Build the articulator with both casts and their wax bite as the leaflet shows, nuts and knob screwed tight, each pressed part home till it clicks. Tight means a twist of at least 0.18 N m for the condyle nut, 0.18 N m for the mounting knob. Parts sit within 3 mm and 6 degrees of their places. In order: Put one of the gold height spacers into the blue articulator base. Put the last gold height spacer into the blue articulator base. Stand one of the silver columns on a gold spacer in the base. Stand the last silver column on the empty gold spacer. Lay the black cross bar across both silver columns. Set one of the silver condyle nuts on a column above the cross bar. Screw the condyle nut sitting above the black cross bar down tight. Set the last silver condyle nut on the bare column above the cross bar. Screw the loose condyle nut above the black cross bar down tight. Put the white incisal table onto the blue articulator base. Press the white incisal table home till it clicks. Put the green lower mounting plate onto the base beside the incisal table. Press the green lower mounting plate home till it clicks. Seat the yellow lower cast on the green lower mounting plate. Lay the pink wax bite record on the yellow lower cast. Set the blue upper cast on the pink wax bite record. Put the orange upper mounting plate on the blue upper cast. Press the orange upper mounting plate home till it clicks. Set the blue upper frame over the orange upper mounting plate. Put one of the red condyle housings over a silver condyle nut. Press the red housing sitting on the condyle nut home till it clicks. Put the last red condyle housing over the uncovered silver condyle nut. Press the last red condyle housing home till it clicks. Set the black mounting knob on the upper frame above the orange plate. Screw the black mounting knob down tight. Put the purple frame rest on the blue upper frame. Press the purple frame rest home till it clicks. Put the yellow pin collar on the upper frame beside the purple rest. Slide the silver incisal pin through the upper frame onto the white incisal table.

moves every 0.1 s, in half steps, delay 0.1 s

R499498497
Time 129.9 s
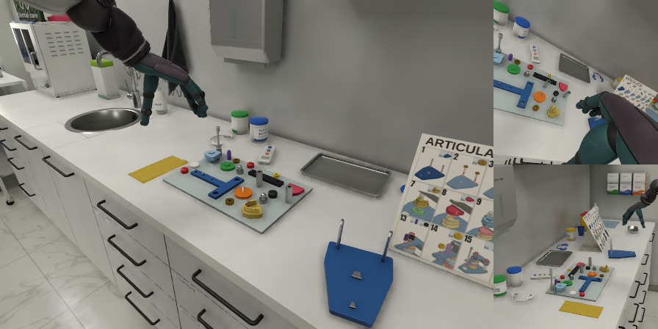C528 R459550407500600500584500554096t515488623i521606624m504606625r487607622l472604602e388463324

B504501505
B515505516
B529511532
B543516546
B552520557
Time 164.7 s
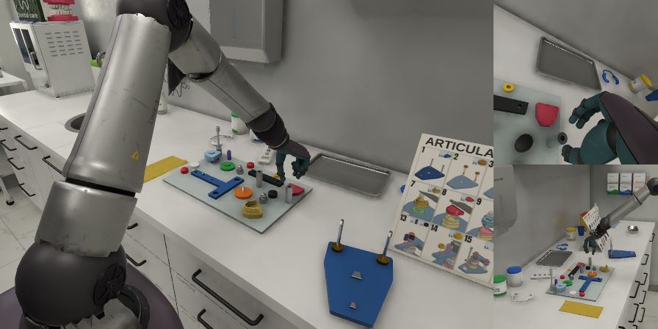C528 R530609443500600501589500546033t515523625i524571625m506571625r490540566l479539559e467502371

R499570499
R500554497t500507500i500495500m500494500
R499530499t500512500i500488500m500488500
Rm500489500
R500504497t500505498i500498499m500498499
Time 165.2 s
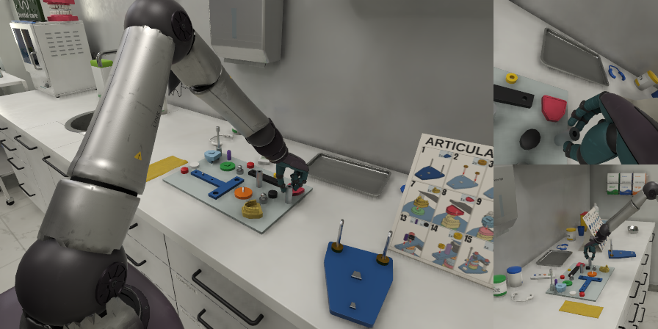C528 R530619443500600500589500546015t515532625i524562626m507561626r490540566l479539559e466507376

Rt501509497i499498499m500498498r500500497l500500498
hold
R500494497t500507498i499496499m500496499r500500497l501500497
R500468497r500500497
R503436495l501500498
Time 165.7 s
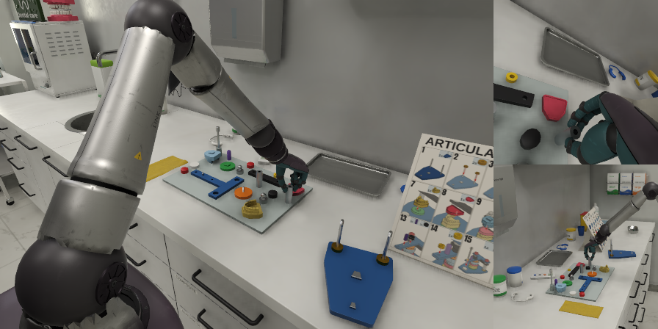C528 R530618443500600500589500546013t515534624i523562625m507562625r491540562l479539556e466506376

R515400478500500500500r500500497l500500498
R534380457r500500497l500500498
R554382428
R572396404r499501498l500501498
R586416386
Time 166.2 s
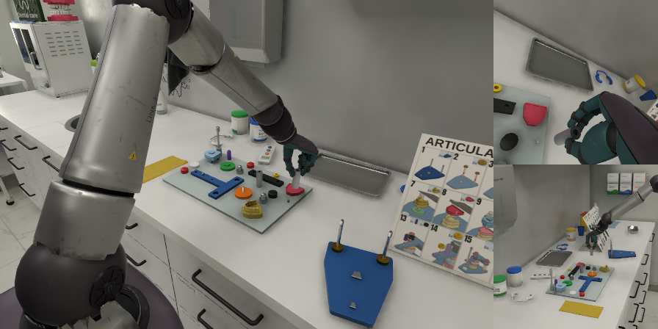C528 R535600436500600500589500546013t515533624i523562625m507562625r491540559l479539554e468498365

R594434377
R597450371r500501499l500501498
R600462369
R600472366
R602478365r500501499l500501499
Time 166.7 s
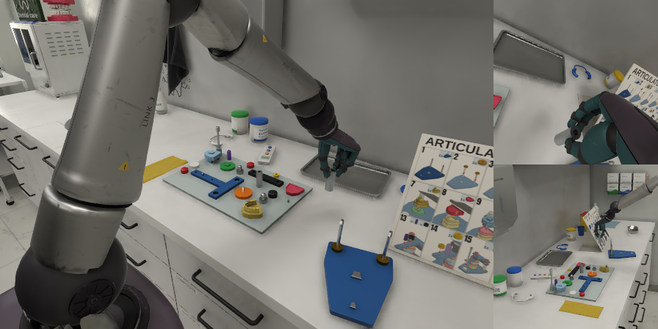C528 R555589411500600500589500546013t515533624i523562625m507562625r490541557l478541551e477491344

R603486363
R602494365e557508420
R594504377i500497499r499502499
R582510393
R554510425
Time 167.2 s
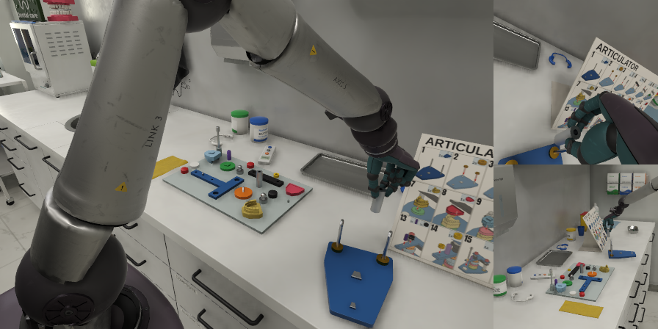C528 R574588386500600500589500546013t515534624i524562625m507562625r490543556l478542550e487492329

hold
hold
hold
hold
hold
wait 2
